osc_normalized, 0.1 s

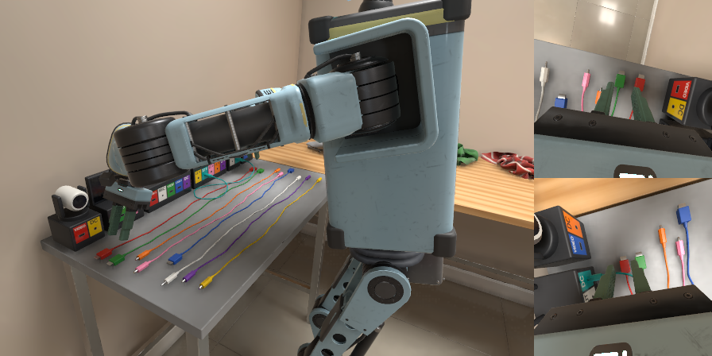R 467 -424 872, -6 -42 -91, -99 16 -1, 28. L 540 260 873, 7 42 -91, 99 -16 0, 32. Base. Camera -19 771 1320, 31 -87 -39, -94 -35 4

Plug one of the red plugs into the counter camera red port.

[0.002, 0.004, -0.032, 0.000, 0.000, 0.000, 0.49, 0.073, 0.013, -0.033, 0.000, 0.000, 0.000, 0.43, 0.000, 0.000, 0.000]
